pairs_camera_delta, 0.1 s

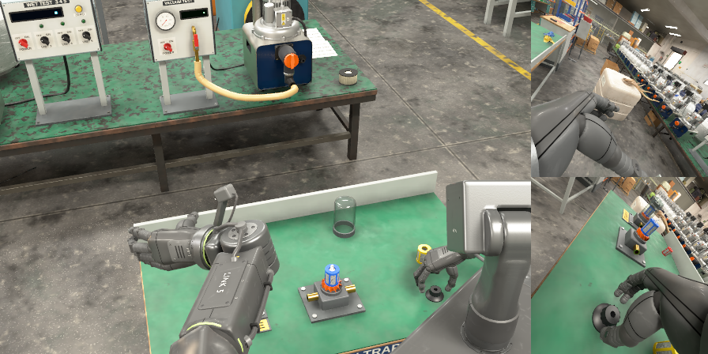R 394 254 1407, 3 82 57, -100 -2 8, 44, tips 13 12 104, 20 70 106, 6 67 106, -8 34 55, -18 33 50. L -161 77 967, -26 -23 94, 94 -27 20, 81, tips 13 10 103, 18 -89 104, 3 -89 105, -11 -90 102, -24 -88 86. Base. Camera 1058, -3 -82 -57

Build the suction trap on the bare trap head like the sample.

R: position x=+1 y=+7 z=+5 rotation rx=+0.1 ry=+0.0 rz=+0.0 grip=-2 thumb thumb_x=+0 thumb_y=+1 thumb_z=+0 index index_x=+0 index_y=-1 index_z=+0 middle middle_x=+0 middle_y=+0 middle_z=+0 ring ring_x=+0 ring_y=+0 ring_z=+0 little little_x=+0 little_y=+0 little_z=+0 | L: position x=+0 y=+0 z=+0 rotation rx=+0.1 ry=+0.0 rz=+0.0 | base forward=+0 left=+0 turn_left=+0.0
